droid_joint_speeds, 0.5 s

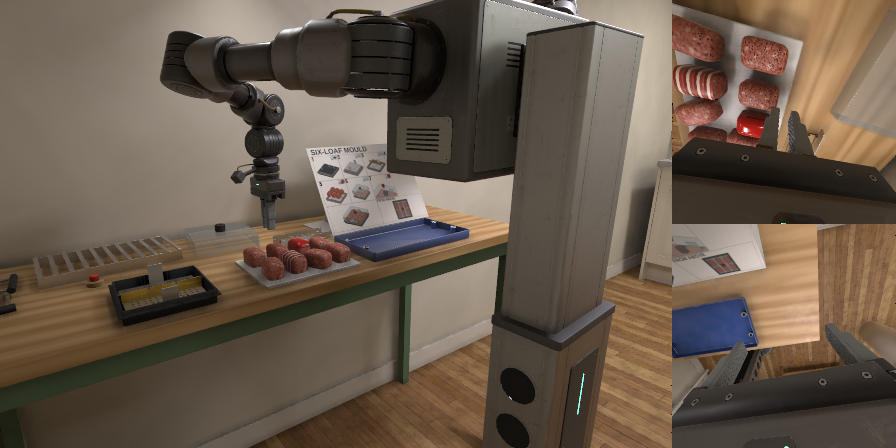R joints -29 128 23 115 -65 24 137, 428 -467 1163, 0 0 -100, 0 -100 0, 110. L joints 95 29 -112 101 -70 0 68, 515 223 974, 0 0 -100, 100 -6 0, 14. Torso joints 836. Base. Camera -410 699 1237, 77 -58 -25, -60 -80 -2

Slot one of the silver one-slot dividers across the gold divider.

[0.00, 0.00, 0.00, 0.00, 0.00, 0.00, 0.00, 0.00, -0.08, -0.58, 0.10, -0.50, -0.05, 0.10, 0.10, 0.87, 0.000, 0.000, 0.000, 0.000]
